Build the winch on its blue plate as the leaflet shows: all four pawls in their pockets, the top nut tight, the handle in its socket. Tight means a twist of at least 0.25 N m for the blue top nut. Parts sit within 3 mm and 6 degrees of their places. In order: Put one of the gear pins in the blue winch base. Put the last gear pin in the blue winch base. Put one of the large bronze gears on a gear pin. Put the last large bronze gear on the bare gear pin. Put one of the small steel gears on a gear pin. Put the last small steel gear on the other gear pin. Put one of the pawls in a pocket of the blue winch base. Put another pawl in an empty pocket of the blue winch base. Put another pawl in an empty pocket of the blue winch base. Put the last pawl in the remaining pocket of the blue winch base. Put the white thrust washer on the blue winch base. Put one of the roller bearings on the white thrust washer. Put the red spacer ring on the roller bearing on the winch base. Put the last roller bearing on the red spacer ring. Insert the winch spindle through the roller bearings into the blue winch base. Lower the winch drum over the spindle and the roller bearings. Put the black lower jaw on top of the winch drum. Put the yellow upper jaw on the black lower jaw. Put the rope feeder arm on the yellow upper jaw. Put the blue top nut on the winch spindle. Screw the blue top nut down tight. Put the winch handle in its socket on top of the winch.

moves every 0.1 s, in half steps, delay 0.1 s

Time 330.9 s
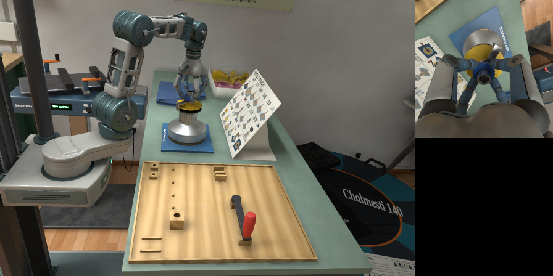C530 R492625552500600501478499598043t500469657i531500657m500532657r469500657e445552497

R500498500498614501500
R500500500500612500500
R500500500500612500500
R500498500500612500500
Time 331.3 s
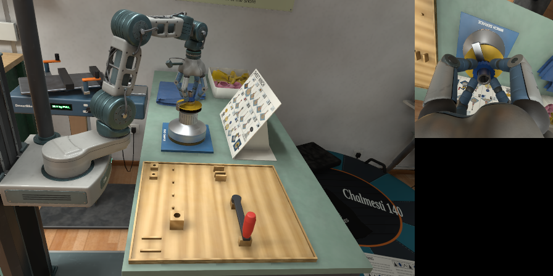C530 R492625552500600500556500583043t500469657i531500657m500531657r469500657e443552499

R500498500500614500500e483502516
R500498500500614500500
R500498500500612500500
R500498500500612500500
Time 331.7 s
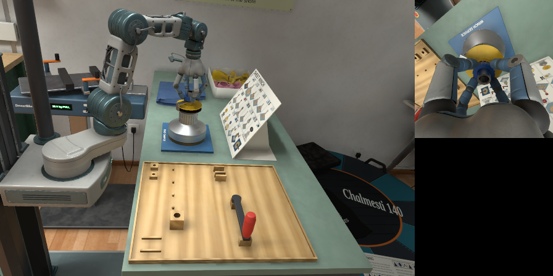C530 R492625552500600500597500526043t500469657i531500657m500531657r468500657e441553502

R500498500500614500500
R500498500500614500500
R499498498500612500500
R499498498502612499500
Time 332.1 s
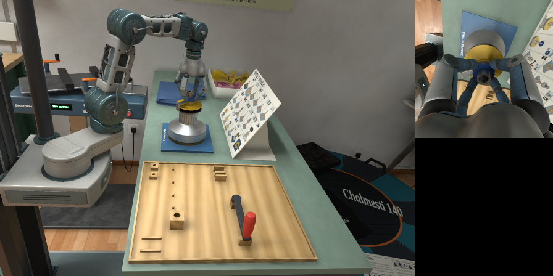C530 R492625552500600500585500448043t500469657i531500657m500531657r468500657e439553504

R499498498500612500500
R499498498500612500500
R500498500500614500500
R499498498500614500500
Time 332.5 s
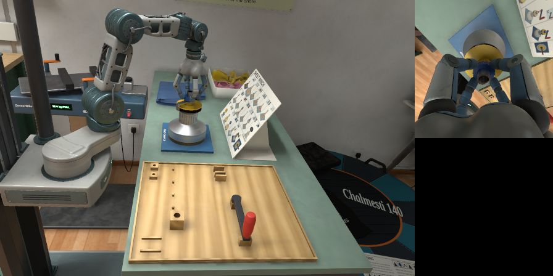C530 R492625552500600500511500401043t500469657i531500657m500531657r469500657e436553507

R500498500500602500500
R500498500500586500500
R500498500500558500500
R500498500500528500500
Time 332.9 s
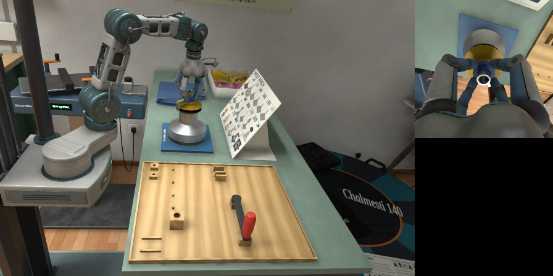C530 R492625552500600500446500416043t500469657i531500657m500531657r469500657e435554508

hold
hold
hold
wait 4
R498496501t500506498i489500496m500490496r511500496
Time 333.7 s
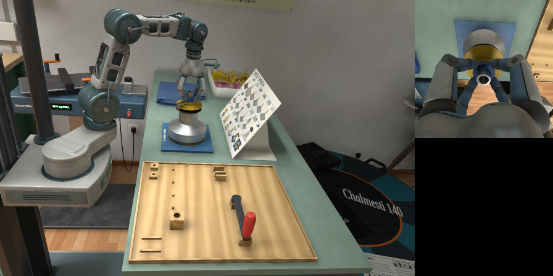C530 R492625552500600500440500420044t500469657i531500657m500532657r468500657e435554508

Rt500499500i499500500m500499500r499500500
Rt500498500i502500500m500502500r498500500
Rt500496500i504500500m500504500r496500500
hold
Rr497500500
Rt500499500i502500500
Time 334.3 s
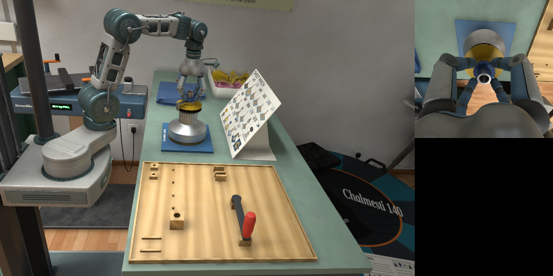C530 R492625553500600500440500420052t500465657i535500658m500536657r464500657e435554508

Rt500499500i502500500
R501502497500486500500t500499500m500501500r499500500
R501500497500460500500t500499500
R500500500500430500500
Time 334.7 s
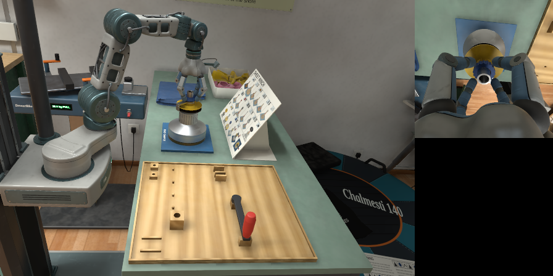C530 R492625552500600500451500413054t500464657i537500658m500537657r463500657e435554508

R500500500500406500500
R500500500500392500500e503498497
R502498499500388500500
R500500500500388500500
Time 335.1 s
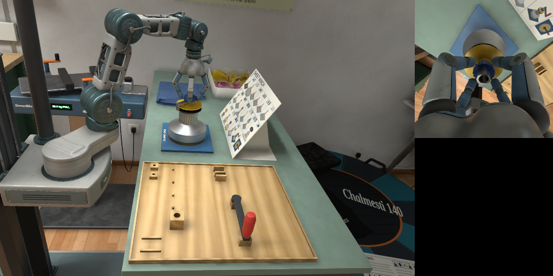C530 R492625552500600500511500401055t500463657i537500658m500537657r463500658e436553507

R500500500500388500500
R499500498500388500500
R500500500500388500500
R502500499500388500500
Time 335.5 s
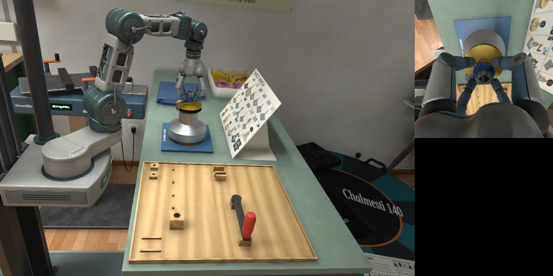C530 R492625553500600500585500448055t500463657i537500658m500537657r463500658e438553505

R502500499500386500500
R499498498500386500500
R497500499500388500500
R500500500501388502500
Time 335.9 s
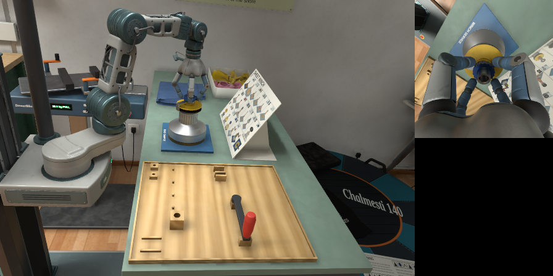C530 R492625552501600500599499517055t500463657i537500658m500537657r463500658e440553502

R500500500501388502500
R502500499500388500500
R500500500500388500500
R500500500500388500500
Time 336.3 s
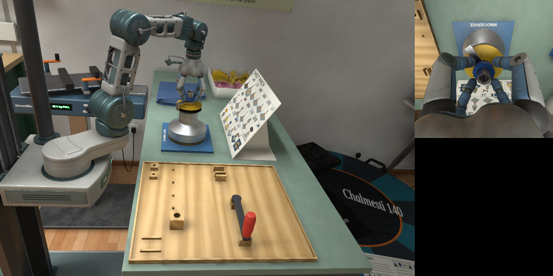C530 R492625552500600500556500583055t500463657i537500658m500537657r463500658e443552499

R500500500500388500500
R500500500500388500500
R500500500500386500500e507500495
R502500499500386500500
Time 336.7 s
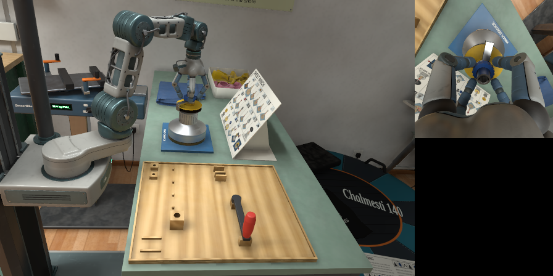C530 R492625552500600500479500598055t500463657i537500658m500537657r463500658e446553497

R500498500500388500500
R499498498500388500500
R499500498502388499500
R500500500502388499500
